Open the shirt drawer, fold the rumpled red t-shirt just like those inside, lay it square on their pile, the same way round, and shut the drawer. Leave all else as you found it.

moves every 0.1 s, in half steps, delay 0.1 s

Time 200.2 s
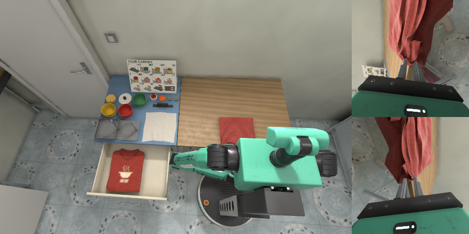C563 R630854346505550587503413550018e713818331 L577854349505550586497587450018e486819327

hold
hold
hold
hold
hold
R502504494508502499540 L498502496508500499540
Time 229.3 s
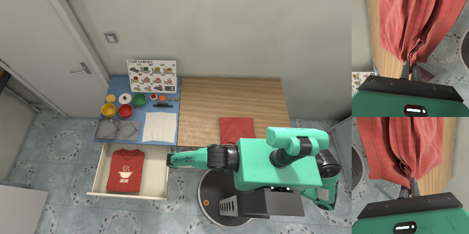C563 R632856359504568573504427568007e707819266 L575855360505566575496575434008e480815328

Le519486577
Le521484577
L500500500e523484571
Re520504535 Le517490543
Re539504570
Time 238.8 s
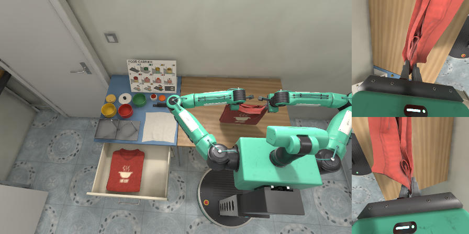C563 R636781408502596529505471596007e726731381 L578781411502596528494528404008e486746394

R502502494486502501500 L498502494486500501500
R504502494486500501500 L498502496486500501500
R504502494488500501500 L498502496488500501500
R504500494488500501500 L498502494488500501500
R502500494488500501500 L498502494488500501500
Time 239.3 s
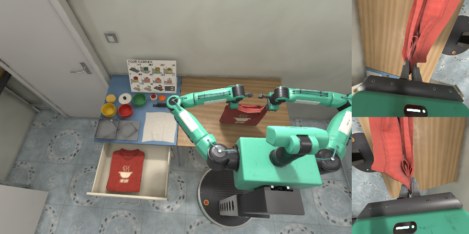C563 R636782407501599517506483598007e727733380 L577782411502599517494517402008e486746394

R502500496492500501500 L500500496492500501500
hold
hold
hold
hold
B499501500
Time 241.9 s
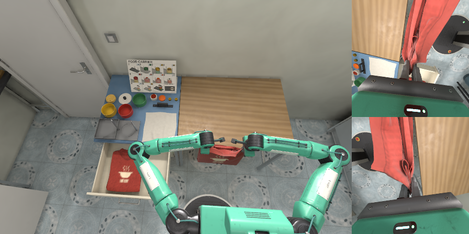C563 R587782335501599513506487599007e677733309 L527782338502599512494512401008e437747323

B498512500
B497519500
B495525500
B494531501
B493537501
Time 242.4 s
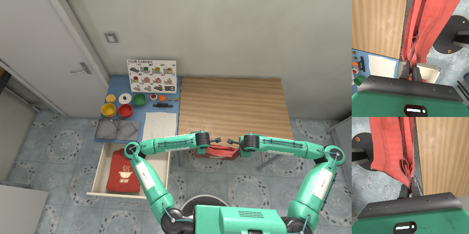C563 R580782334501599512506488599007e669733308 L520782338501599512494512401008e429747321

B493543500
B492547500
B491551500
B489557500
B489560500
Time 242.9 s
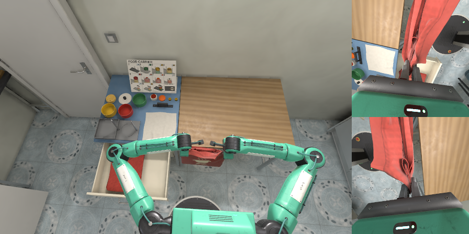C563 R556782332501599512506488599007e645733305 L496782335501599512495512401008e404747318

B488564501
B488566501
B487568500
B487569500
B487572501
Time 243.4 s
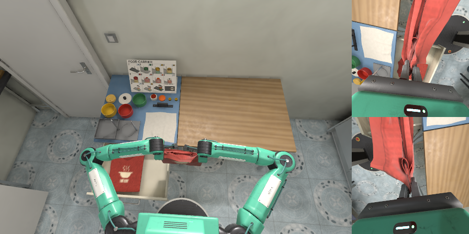C563 R520782327501599512506488599007e610733301 L460782331501599512495512401008e369747314

B487572501
B487572501
B487571500
B487570500
B487567500
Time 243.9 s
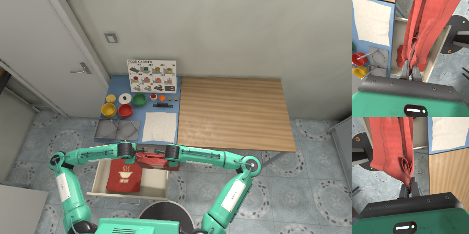C563 R480782322501599512506488599007e570733297 L420782326501599512495512401008e329747309

B488566501
B489563501
B489560501
B490555500
B490552500
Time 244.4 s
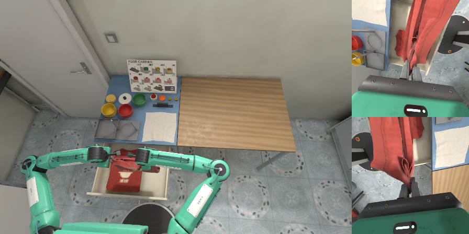C563 R444782318501599512506488599007e535733292 L384782321501599512495512401008e294747304

B491547500
B492541500
B494535500
B495530501
B496524500
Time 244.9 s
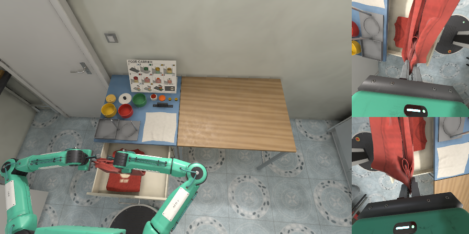C563 R419782314501599512506488599007e510733289 L360782318502599512495512401008e269747301

B496518500
B498512500
hold
hold
hold
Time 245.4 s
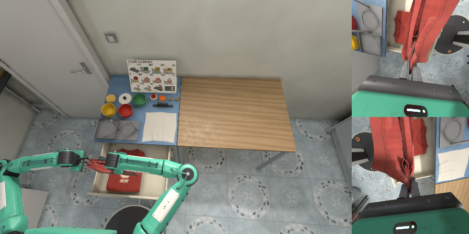C563 R410782313501599512505488599007e501733288 L351782317502599512495512401008e260747300

hold
hold
hold
hold
hold
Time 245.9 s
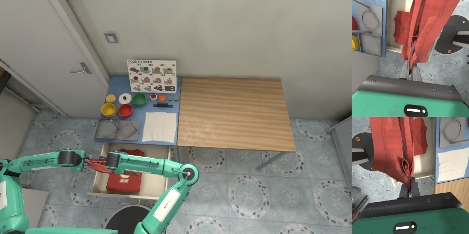C563 R411782314501599512506488599007e501733288 L351782317501599512495512401008e261747300

hold
hold
hold
hold
R495510484498500500500 L493510484
R490522471 L488520471498500500500
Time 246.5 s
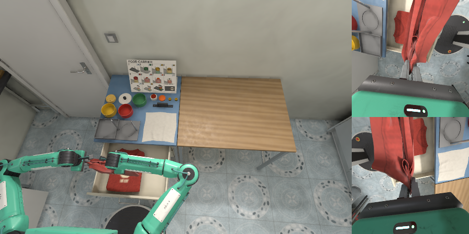C563 R411782314501599512506488599007e501733288 L351782317501599512495512401008e261747300

R488528465498500500500 L486524465496500500500
R490528465496500500500 L486524465
R490528465 L486526465498500500500
R490526465496498500500 L486526465496500502500
R490526467 L486524465
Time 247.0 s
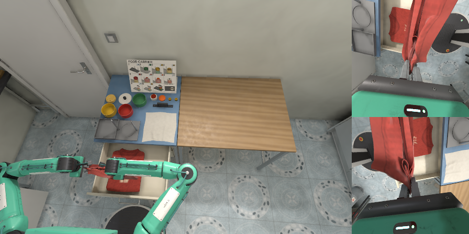C563 R408789305500599510506490599007e500737289 L348789309501599510495510401008e256751296

R490526467498500500500 L486524467498500500500
R490526467496500500500 L486524467496500500500
R490528467 L486526467
R494528474498500500500 L493528474498500500500
R497532480496500500500 L497530480496500500500
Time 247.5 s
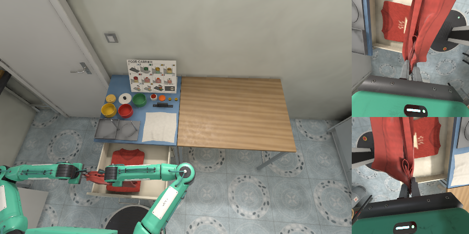C563 R405797297500600507505493600007e498743291 L344796300501600507495507400008e252755292

R499534484 L499530484
R499532484496500500500 L497532484
R499532484 L497532484498500500500
R499532484498500500500e498516498 L499532484496500500500
R499532484498500500500e498516498 L499532484
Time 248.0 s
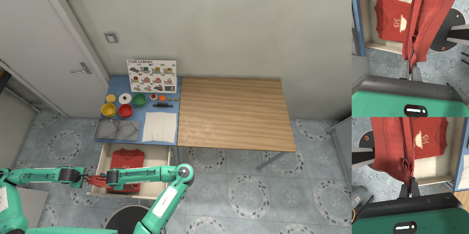C563 R405807293500600505505495600007e497749290 L343805296501600505495505400008e251760289

R499532484496500500500e498518498 L499532486498500502500
R499532484 L497532484496500500500
R499532486498500500500 L499530486
R499534488498500500500 L499532488498500500500
R499534490496500500500 L499534490498500502500
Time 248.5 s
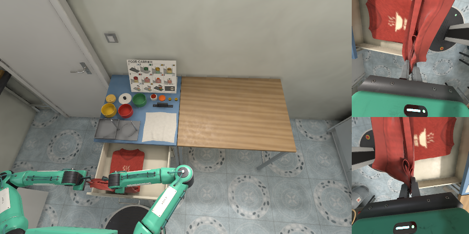C563 R404816289500600502505498600007e496754290 L343815292501600502495502400008e250765287

R501536490 L500536492
R502534492498500500500 L500534494498500500500
R500520494 L500520494
hold
hold
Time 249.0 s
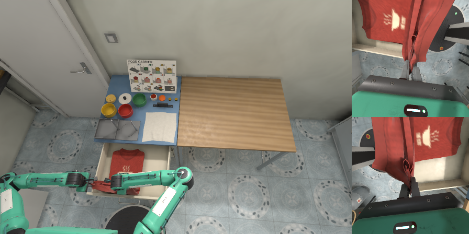C563 R404825288500600500505500600007e496759288 L343823291500600500495500400008e250769285

R502498498
hold
L500498498
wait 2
R500506496498500498500 L498510496498500500500
R500514494496500498500 L498520494496500500500
R498518492494500500500 L498524494494498500500
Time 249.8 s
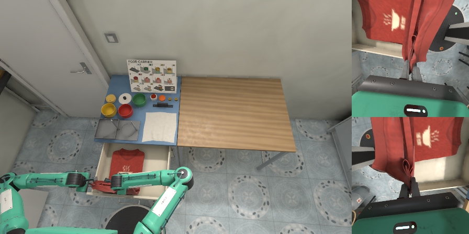C563 R404825288500600500505500600007e496760289 L343824291500600500495500400008e250770285

R498518494494500500500 L498524496
R500514504494500500500 L498520502494500500500
R501512512492500500500 L501514512492500500500e504496506
R503512518492500500500 L503510518492500500500
R503512518492500500500 L503510518492500500500
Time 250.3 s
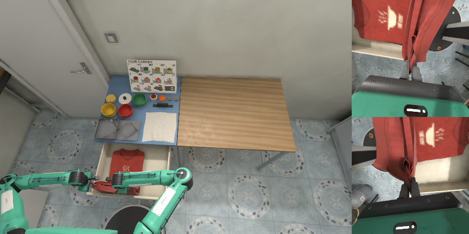C563 R404830288500600494505506600007e495762288 L342830291500600494495494400008e250771284

R503510518492500500500 L501510516490500501500
R501510516490500501500 L501510516490500501500
R501512520490500501500 L501512520492500500500
R501512522490500501500 L501512524490500501500
R503512524490500501500 L501512524490500501500
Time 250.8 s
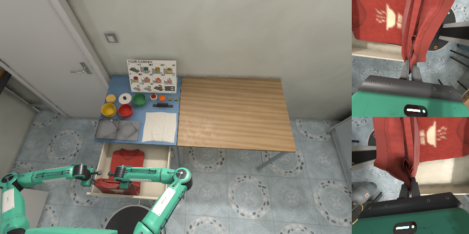C563 R404834294499599485505515599007e495763288 L343834297500599485495485401008e252772286

R503512524490500501500 L501510524490500501500
R501510524490500501500 L503510524490500501500
R501510524490500501500 L501510524490500501500
R501512524490500501500 L501512524490500501500
R503512524490500499500e485500511 L501512524490500501500
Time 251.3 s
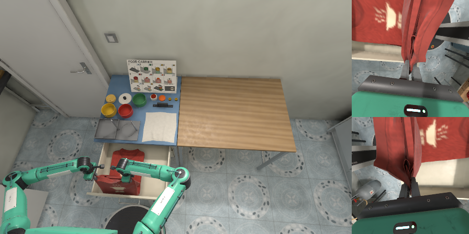C563 R405837301499597476505524597007e492765289 L343837304499597476495476403008e256773288

R503510524490500499500 L501510524490500503500
R501510524490500501500 L501510524490500501500
R501514522488500501500 L503514524490500501500
R503518522488500501500 L501518522488500501500
R503518522490500501500 L501518520488500501500
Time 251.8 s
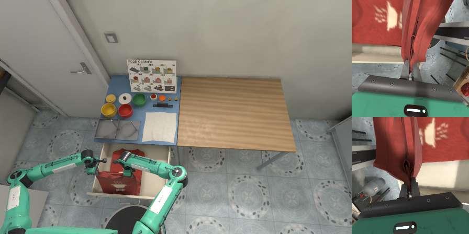C563 R405841308499594466505534594007e488766291 L344841311499594466496466406008e261775291

R501518522490500501500 L501518520490500501500
R501518522490500501500 L501518522490500501500
R503518520488500501500 L501518522490500501500
R503518522488500501500 L501518520490500501500
R503518522490500501500 L501518520490500501500
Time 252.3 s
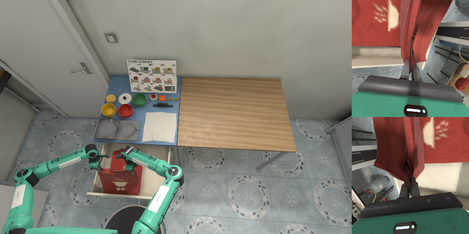C563 R406847314498590456504544590007e483770293 L344847318498590456496456410008e267777294

R501518522490500501500 L501518522488500503500
R501518522490500499500 L503518522488500503500
R501518520488500499500 L501518522490500501500
R503518520488500501500 L501516520490500501500
R503518522490500501500 L501516520490500501500
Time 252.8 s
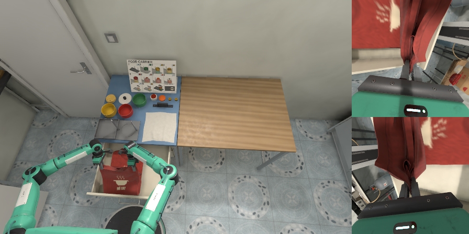C563 R406852321498584446505554584007e475774295 L344852324498585447496447416008e275780297

R503516520492500500500 L501516520490500501500
R501508512494500500500 L501510512
hold
hold
hold
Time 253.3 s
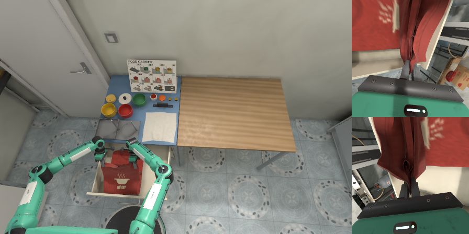C563 R406856325497580441504559580007e469776296 L345856328497581441496441419007e282782299

hold
hold
hold
hold
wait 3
R502498506498500500500 L500498506498500500500
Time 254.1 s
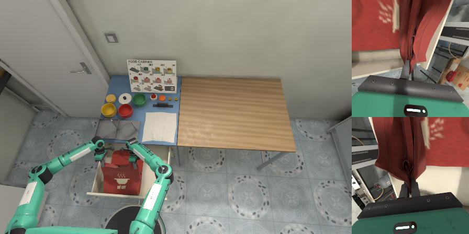C563 R406856325497581441504559581007e469776296 L345856328497581441496441419007e282782299

R503498516496500500500 L501498516496500500500e529494514
R501500520496500500500 L503498520494500500500
R501500520496500500500 L503498522496502500500
R503500518 L503498520496502500500
R501500518 L503500518
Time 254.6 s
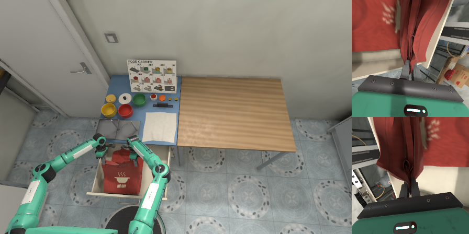C563 R407856330497579438504562578007e464777297 L345856333497579438496438422007e287781301

R501508520504498498500 L501508518504500500500
R501516520508498498500e474498506 L501518520510500501500
R501520518512500499500e484498505 L499522520514500501500
R503522520514500499500 L499522518514500499500
R503522520514500499500 L501522518514500499500
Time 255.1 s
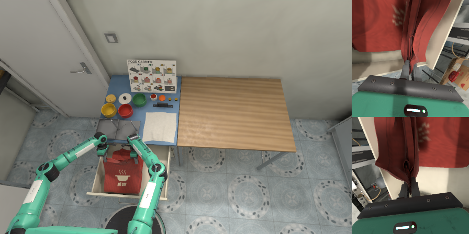C563 R407860336498582443504557582007e459777299 L345860339497582443496443418007e292781302

R501522518514500499500 L501522518514500499500
R501522516516500499500 L501520518516500499500
R501520516518500499500 L501520516518500499500
R501520516518500499500 L501520516518500499500
R503520516518500501500 L501520516518500499500
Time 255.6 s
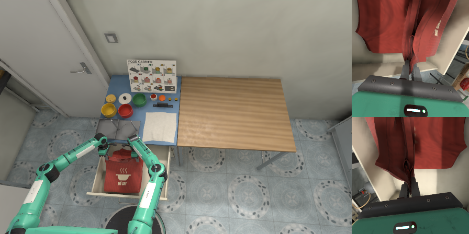C563 R407867342498590456505544590007e459777298 L346867344498590456495456410007e291782302

R503522516518500499500 L501520516518500499500
R503520514516500499500 L501520514516500501500
R500510508510500499500 L500512508510500501500
L500502502
R500498498502500500500
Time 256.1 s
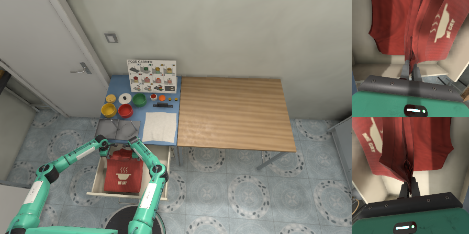C563 R408872345499595467505533594007e460779297 L346872348498594467495467406007e291784301

R500498498
hold
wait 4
R500498498502500500500 L500500500502500500500
R500508506508500500500 L500508506508500498500
R501518512514500501500 L501516512514500497500
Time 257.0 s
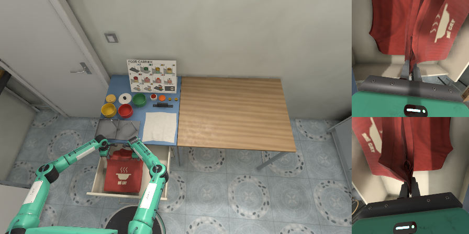C563 R407872345499595468505532595007e461779297 L346872349498595468495468406007e290784301

R499522514516500501500 L499522514518500499500e502502500
R499520516516500499500 L501522514518500499500
R499522516518500499500 L501520516518500499500
R501522514518500499500 L499522514516500499500
R501522512516500499500e496504498 L499520514516500499500
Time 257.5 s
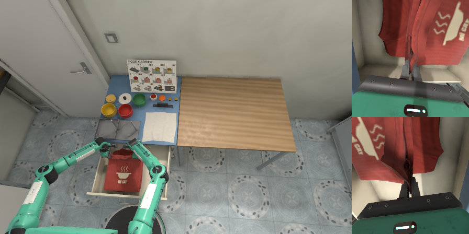C563 R407878350499598482505519598007e461780296 L346878353500598481495481402007e289785300

R500520508514500501500e494504502 L501520510516500499500
R498520508514500499500e494508496 L500520508516500499500
R500520508516500499500e496512494 L498520508514500499500
R500520508516500499500e496512494 L498520508514500499500
R502520508514500499500e494510496 L500520508514500501500
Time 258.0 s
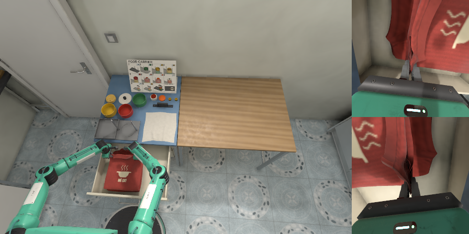C563 R407884353500600495505505600007e461782296 L346884356501600495495495400007e288787298

R500520504512500499500 L500520506512500501500
R500518504510500499500 L500518504510500499500
R500516502508500500500 L500516502510500499500
R500516500508500500500 L500518500508500500500
R500518500508500502500 L500518500508500500500
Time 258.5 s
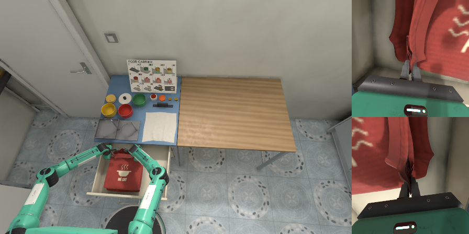C563 R407890355500600505505495600007e460784294 L346890358501600505495505400008e288789296

R502518502508500500500 L500518502508500500500
R502512500 L500514500
hold
hold
hold
L498506494
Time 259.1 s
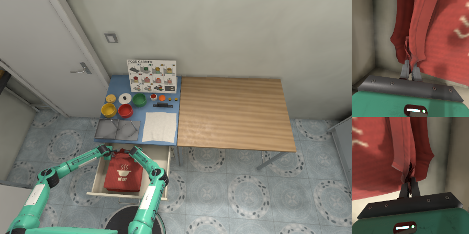C563 R407893355500600510505490599007e460786294 L346892359501599510495510401008e289791295

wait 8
R506498498 L498502494
R508494498498500498500 L496498492498498502500
R508496500
L498502494498500502500
R504498498
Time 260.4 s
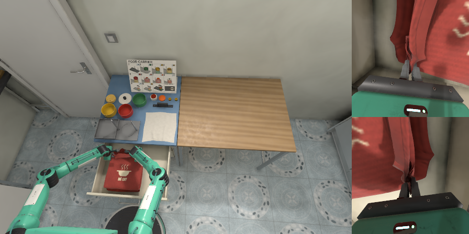C563 R408892355500600509505491599007e460785294 L346892358501600510496510401008e288791295

hold
hold
hold
R500494504502500500533 L498500500500500500532
R501490510 L500496506
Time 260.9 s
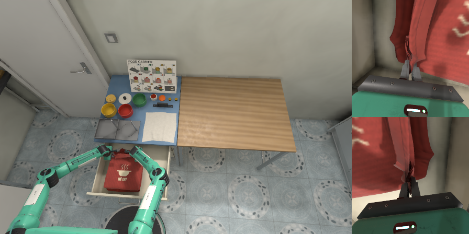C563 R408892355501600509505491599011e460785294 L346892358500600509495509401008e288791296

R499488510502500500500 L501494510502500500500
R499488510504500500500 L503490512504500500500
R499490510510500499500 L501490512508500500500
R501492510516500499500 L503490512514500499500
R501494512518500499500 L501492512518500499500
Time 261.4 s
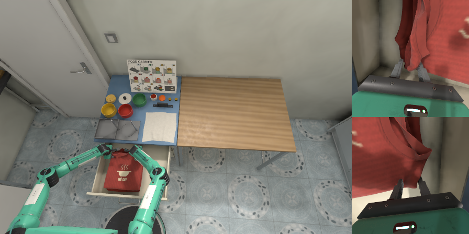C563 R408890359501599515505485599040e461784294 L346890362501599514495514401040e288790296

R501492512518500499500 L501494512518500499500
R501492512520500499500e504494502 L501494512520500499500e494496500
R501492512522500499500e506494502 L503492512522500499500
R501492514524500501500e506500500 L503490516524500499500
R501492514524500501500 L501492514524500499500
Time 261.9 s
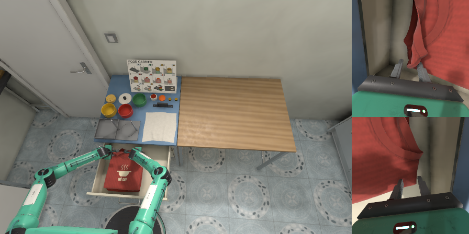C563 R408888363502594533505467594040e464782294 L346889366502595532495532405040e285789295

R501492514522500499500 L501492514524500499500
R501494512520500499500 L501494512522500499500
R503494512520500499500 L501494512520500499500
R503496510520500499500 L501494512518500499500
R500498506 L500496506512500499500
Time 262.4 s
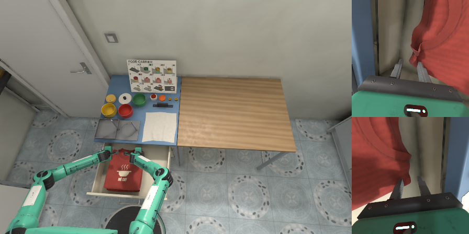C563 R408887367503586551504449586040e466784293 L347888370503586550496550414040e282791293

L500498500
R500496500
hold
hold
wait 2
R501480488502500500500 L499480490
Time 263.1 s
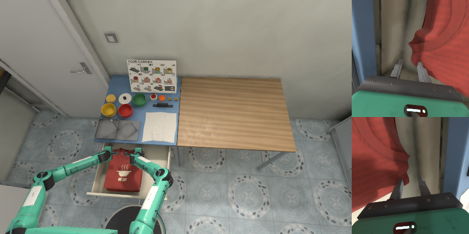C563 R408887368503584554504446584040e466785292 L347887370503585553496553416040e282792292

R501464478 L499460482502500502500
R501456476 L499452478
R500456474 L497452476
R506452470496500500500e532468504 L488448473496500500500
R516448465492500500500e538460504 L482446467492500500500
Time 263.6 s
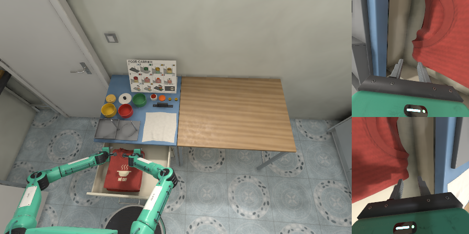C563 R408877362503584554504446584040e473781292 L346877365502584554496554416040e275789291

R520446463492500500500e542460500 L480446465492500500500
R518444461492500500500 L480444463492500500500
R518444461490500501500 L480442463490500501500e462460500
R520446461490500501500 L478444463490500501500
R526450460490500501500 L470450466490500501500
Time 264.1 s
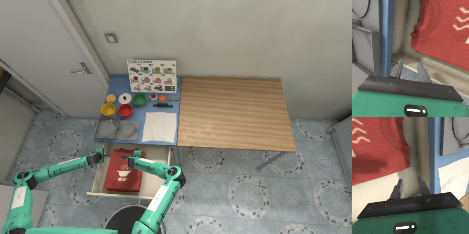C563 R413862352502588547504453588040e485770292 L340862356502588547495547412040e263780290

R532456460490500501500 L464458464490500501500
R536460460490500501500 L462458464490500501500
R536460460490500501500 L462458464490500501500
R534460460490500501500 L462458464490500501500
R534458460490500501500 L462460462490500501500
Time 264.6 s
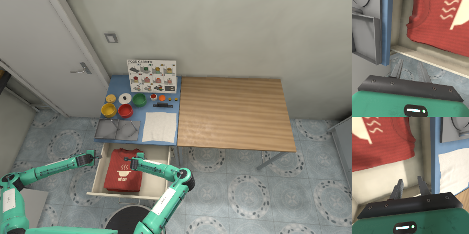C563 R422851342502592539505461592040e497761287 L330850347502592539495539408040e251771285

R534460460488500501500e535462482 L460460462490500501500
R534462462490500501500 L462462466490500501500
R521476477 L479476479
R508492492
R500500498498500498500 L500498498
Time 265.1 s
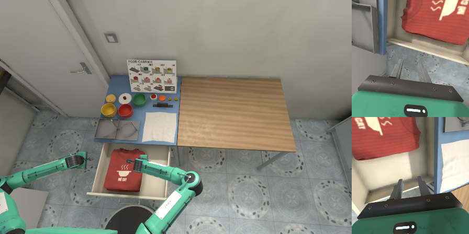C563 R429842333501594533505467594040e507753281 L322842339502595532495532405040e242764279

R500500500
R500498498500500500500
R500498492 L500498496500500500540
R492500470506500500500 L495496488500500500540
R483502445510502499500 L491494480500500500540
